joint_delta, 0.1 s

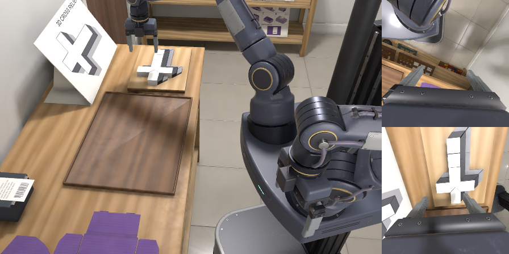R joints 52 34 8 62 -19 70 -112, 393 -637 138, 0 0 -100, -94 35 0, 88. L joints -34 -26 -17 120 -27 92 20, 230 278 296, 0 0 -100, 0 100 0, 110. Torso joints 463. Base. Camera 534 646 930, -18 -70 -69, -97 26 -1

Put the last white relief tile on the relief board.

R445492500510489514557520 B500500500
